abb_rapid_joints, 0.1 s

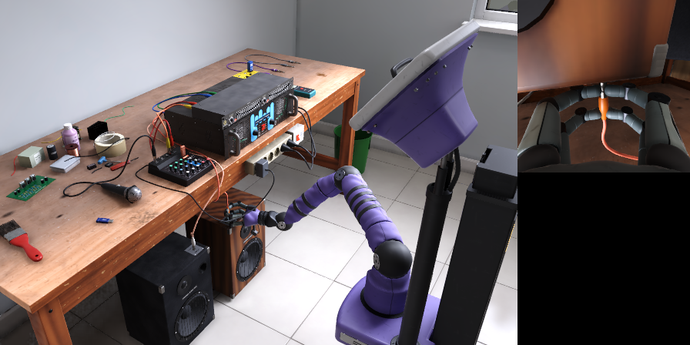R joints 46 74 39 90 128 47 81, 795 -107 441, 96 27 -3, -27 96 1, 3, tips 19 -9 129, 18 9 129, -18 10 129, -18 -10 129. Torso joints 62. Camera -245 1186 1613, 48 -71 -51, -83 -55 -1
MoveAbsJ [46.0,74.1,39.3,90.1,127.5,46.9,81.5], vmax, fine, tool0;
g_MoveTo 2.5;
Set_thumb [18.5,-9.4,129.1];
Set_index [18.4,9.1,129.4];
Set_middle [-18.4,9.8,129.5];
Set_ring [-18.4,-10.0,129.4];
Set_torso [62.4];

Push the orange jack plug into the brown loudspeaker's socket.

MoveAbsJ [45.7,75.3,38.8,89.4,127.1,47.1,81.3], vmax, fine, tool0;
g_MoveTo 0.0;
Set_thumb [17.7,11.8,111.2];
Set_index [18.4,-23.2,99.2];
Set_middle [-18.4,-22.5,99.2];
Set_ring [-18.4,22.4,99.3];
